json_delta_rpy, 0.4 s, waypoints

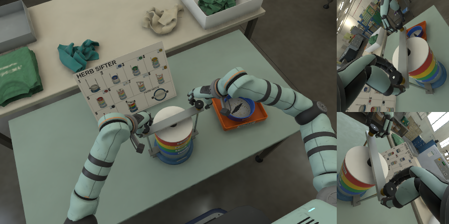R 536 -109 312, 0 -1 -100, 77 64 -1, 39, tips 12 13 105, 18 65 106, 3 65 105. L 536 108 311, 0 1 -100, -57 82 1, 38, tips 13 -13 105, 18 -65 105, 3 -64 105. Base. Camera 194 154 1062, 43 -18 -89, -43 -90 -3

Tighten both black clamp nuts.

{"right": {"position": {"x": 1.5, "y": -0.1, "z": -0.9}, "rotation": {"roll": 0.4, "pitch": 0.1, "yaw": 50.7}, "grip": 0.47, "thumb": {"thumb_x": 0.6, "thumb_y": 1.0, "thumb_z": 0.0}, "index": {"index_x": 0.0, "index_y": -0.3, "index_z": 0.0}, "middle": {"middle_x": 0.3, "middle_y": -0.2, "middle_z": 0.0}}, "left": {"position": {"x": 0.5, "y": -0.7, "z": -0.5}, "rotation": {"roll": -0.5, "pitch": 0.0, "yaw": 50.7}, "grip": 0.47, "thumb": {"thumb_x": -1.0, "thumb_y": -1.0, "thumb_z": 0.0}, "index": {"index_x": -0.4, "index_y": -0.5, "index_z": 0.0}, "middle": {"middle_x": 0.9, "middle_y": -0.8, "middle_z": 0.0}}, "base": {"forward": 0.1, "left": 0.0, "turn_left": 0.0}}
